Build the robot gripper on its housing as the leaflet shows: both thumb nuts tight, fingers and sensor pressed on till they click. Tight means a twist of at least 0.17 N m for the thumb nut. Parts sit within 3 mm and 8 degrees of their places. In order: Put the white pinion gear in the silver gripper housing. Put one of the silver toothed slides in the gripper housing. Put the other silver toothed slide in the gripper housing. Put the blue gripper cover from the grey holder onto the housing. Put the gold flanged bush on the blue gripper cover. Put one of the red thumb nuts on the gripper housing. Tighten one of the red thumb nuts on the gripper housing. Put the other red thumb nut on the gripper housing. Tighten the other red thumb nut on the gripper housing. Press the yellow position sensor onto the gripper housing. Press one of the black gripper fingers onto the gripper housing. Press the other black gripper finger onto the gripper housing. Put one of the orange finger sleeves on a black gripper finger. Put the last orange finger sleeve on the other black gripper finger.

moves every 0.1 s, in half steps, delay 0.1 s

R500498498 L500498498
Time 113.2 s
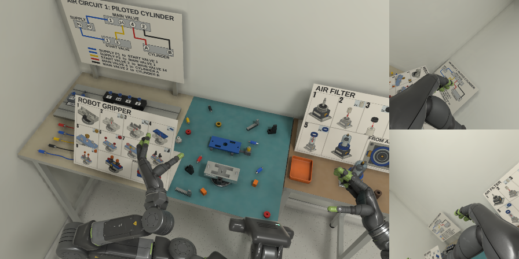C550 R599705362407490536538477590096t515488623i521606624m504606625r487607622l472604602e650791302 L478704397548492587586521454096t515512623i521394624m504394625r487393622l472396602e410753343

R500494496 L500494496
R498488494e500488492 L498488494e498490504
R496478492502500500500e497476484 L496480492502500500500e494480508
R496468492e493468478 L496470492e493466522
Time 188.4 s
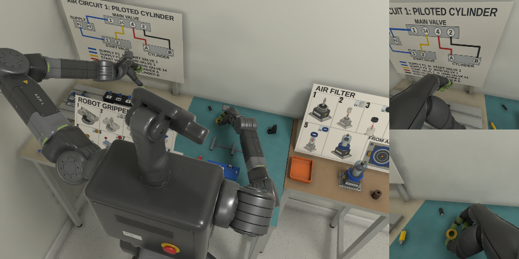C550 R529783493441576525539500592010t515529624i515565625m506544565r490541558l479541552e558748379 L448726499557581513522500402096t515512623i521394624m504394625r487393622l472396602e374651421

Rm500501498r500501499l500501499
hold
R502490496
R501480492r500501499
R500462470500498500500e529502478
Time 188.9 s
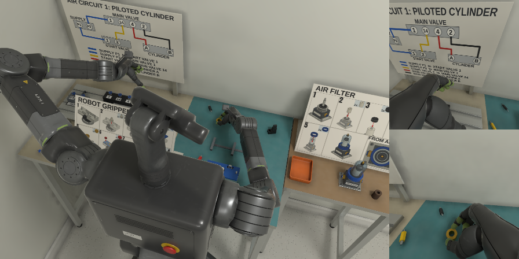C550 R529780492441576525539500592010t515529624i515565625m506545563r490542556l478542551e558748379 L448726499557581513522500402096t515512623i521394624m504394625r487393622l472396602e374651421

R499446438500496500500e544510452
R499438406500496500500
R497438382500494500500
R496446371500494503500
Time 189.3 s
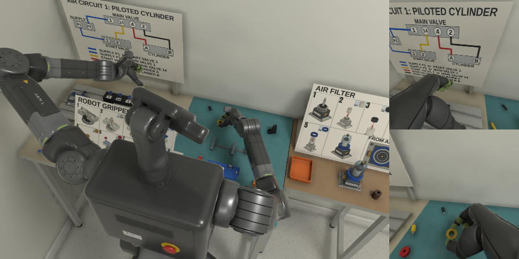C550 R529770476441577524537499593010t515529624i515565625m506545563r490542556l478542551e567751366 L448726499557581513522500402096t515512623i521394624m504394625r487393622l472396602e374651421

R497452365500494503500
R496462361498494501500
R496470361500492500500
R495482364500492500500
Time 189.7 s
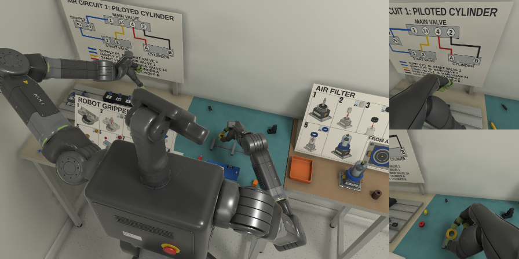C550 R529762448440577522534499594010t515529624i515565625m506545563r490542556l478542551e576753344 L448726499557581513522500402096t515512623i521394624m504394625r487393622l472396602e374651422

R496496368498492501500
R497512390
R499526421498496501500
R499534456
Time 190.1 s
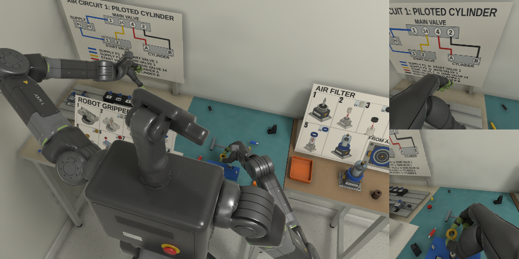C550 R529764426439577520530500595010t515529624i515565625m506545563r490542556l478542551e580749323 L448725498557581513522500402096t515512623i521394624m504394625r487393622l472396602e374651422

R500534480500498500500
R500526493500498500500
hold
hold
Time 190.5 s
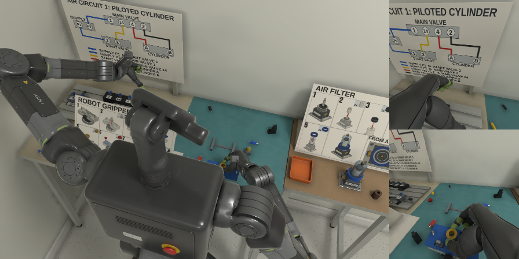C550 R529769423439577519529500596010t515529624i515565625m506545563r490542556l478542551e580749318 L448725498557581513522500402096t515512623i521394624m504394625r487393622l472396602e374651421

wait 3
R503498500
Rt499508498r500501499
hold
hold
R500502503492500503500
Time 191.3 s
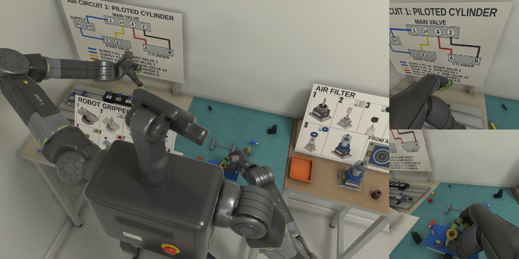C550 R529769423439577519529500596010t514529624i515565625m506545563r490543556l478542551e580749318 L448725498557581513522500402096t515512623i521394624m504394625r487393622l472396602e374651422

R499506506484500505500t502508499
R502508506482500506500
R502508503484500505500
R500510500488500504500
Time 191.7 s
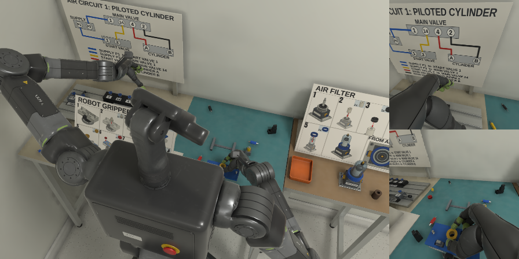C550 R529770424436576510529511595011t514529624i515565625m506545563r490543556l478542551e581749323 L448725498557581513522500402096t515512623i521394624m504394625r487393622l472396602e374651421

R500510500
R500508497
R502504499
hold
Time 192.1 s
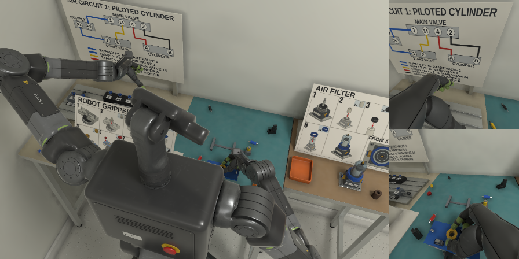C550 R529772424435576508529514595010t514529624i515565625m506545563r490543556l478542551e581749324 L448725498557581513522500402096t515512623i521394624m504394625r487393622l472396602e374651422

R502500503
R502500503
R502500503502500499500
R501500502508500497500
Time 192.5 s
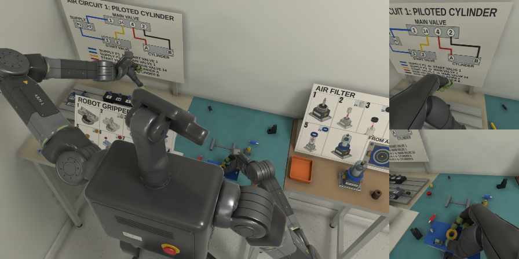C550 R529772424435576508529514595011t515529625i515564625m506545563r490543556l478542551e581749324 L448725498557581513522500402096t515512623i521394624m504394625r487393622l472396602e374651422

R500500497515500496500
R499500496518500494500
R499500496518500494500
R499500496512500496500t501510497
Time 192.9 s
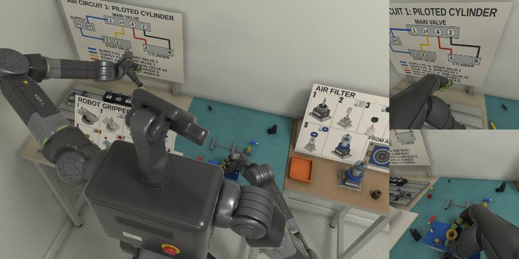C550 R529773424438577516529504596011t515528625i515564625m506545563r490543556l478542551e579749319 L448725498557581513522500402096t515512623i521394624m504394625r487393622l472396602e374651421

R499502496
hold
hold
R502500499
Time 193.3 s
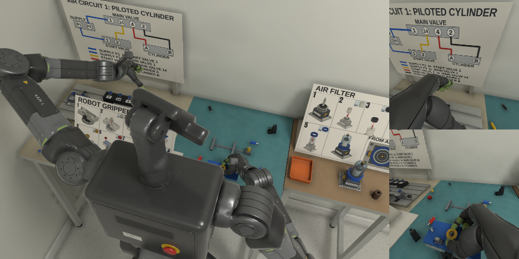C550 R529773423439577519529500596010t515529624i515565625m506545563r490543556l478542551e579749318 L448725498557581513522500402096t515512623i521394624m504394625r487393622l472396602e374651421

hold
hold
hold
Rt501506499i501494499
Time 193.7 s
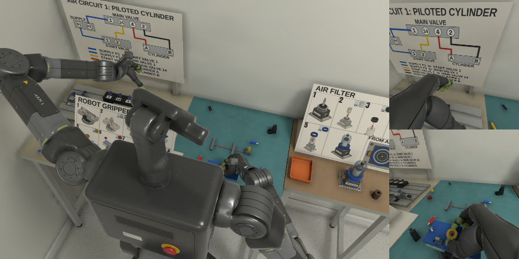C550 R529773423439577519529500596010t515529624i515565625m506545563r490543556l478542551e579749318 L448725498557581513522500402096t515512623i521394624m504394625r487393622l472396602e374651422

Rt500502500i500498500
Rt500499500i500501500
Rt500499500
Rt500498500i500502500
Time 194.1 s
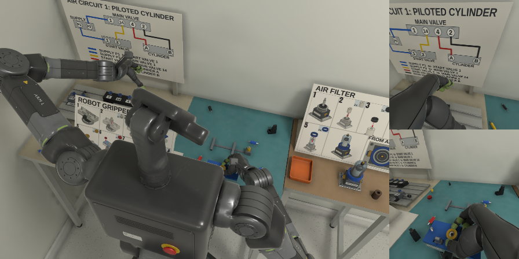C550 R529773423439577519529500596012t515528624i515566625m506545563r490543556l478542551e579749318 L448725498557581513522500402096t515512623i521394624m504394625r487393622l472396602e374651422

Rt500498500i500502500
Rt500495500i500504500m500500502r500499501l500499501
Rm500499506r500499502l500498504
Rr500499505l500499503
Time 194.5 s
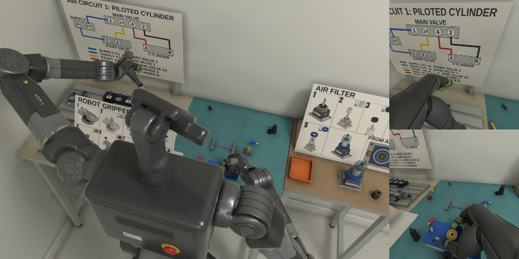C550 R529773423439577519529500596017t514524624i515570625m506544564r490542556l478541552e579749318 L448725498557581513522500402096t515512623i521394624m504394625r487393622l472396602e374651422

Ri500501500m500500506r500499504l501499505
Rt501499500i500501500m500500506r500499507
Rl501499504
Rt500499500r500499504l500500502
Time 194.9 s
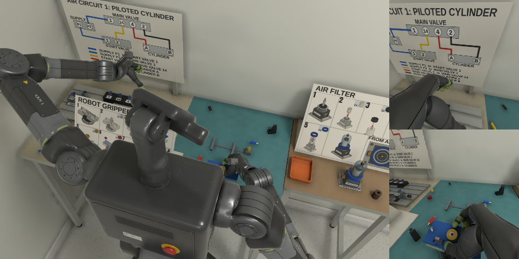C550 R529773423439577519529500596020t515522624i515572625m506543572r490541563l479539557e579749318 L448725498557581513522500402096t515512623i521394624m504394625r487393622l472396602e374651422

R502496499m500500502l500500502
R503494500m500500501
R506488498
R508482497e516490501
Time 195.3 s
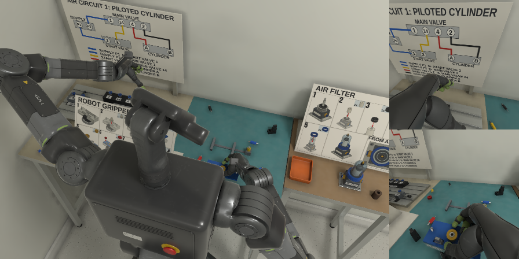C550 R529772423439577519529500596021t515522624i515572625m506543574r490540566l479539560e579749318 L448725498557581513522500402096t515512623i521394624m504394625r487393622l472396602e374651421

R512472496
R515466496
R515466496
R511476494
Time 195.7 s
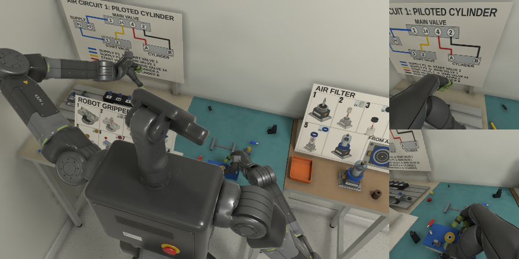C550 R531767423439577519529500596021t515522624i515572625m506543574r490540566l479539560e583746318 L448725498557581513522500402096t515512623i521394624m504394625r487393622l472396602e374651421

R508484497
hold
R500498500
hold
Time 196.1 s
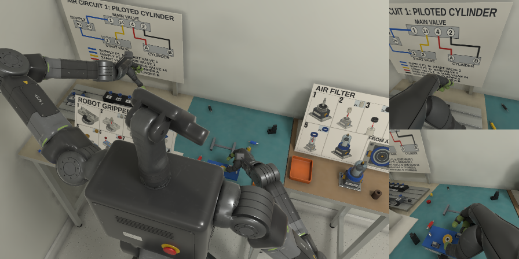C550 R532764422439577519529500596021t515522624i515572625m506543574r490540566l479539560e585745318 L448725498557581513522500402096t515512623i521394624m504394625r487393622l472396602e374651421

hold
Rt500499500i500502500m500500501
Rt500492502i501510502m499501512
Rt500480502i502521502m498513534
Rt500472499i505525499m497541546
Rt500475497i504521497m499554537
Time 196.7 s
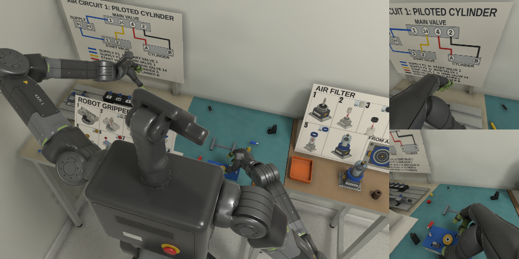C550 R532764422439577519529500596056t515503626i517593627m504556609r490540566l479539560e585745318 L448725498557581513522500402096t515512623i521394624m504394625r487393622l472396602e374651421

Ri506513497m502548516
Rm503527502
hold
hold
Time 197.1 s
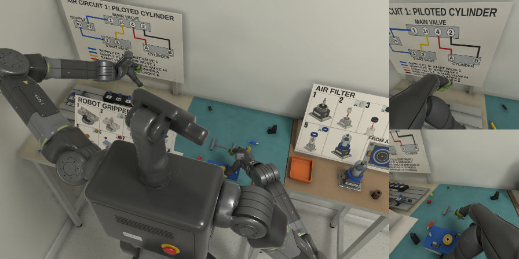C550 R532764422439577519529500596096t515488623i523603625m507606625r490540566l479539560e585745318 L448725498557581513522500402096t515512623i521394624m504394625r487393622l472396602e374651421

hold
Rm500501500
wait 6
R500492503500498500500t500508501i501498500m500496500
R494484509501496502500t500513501i501492500m500491500
R482482533501490502500t500515501i500490500m500488500
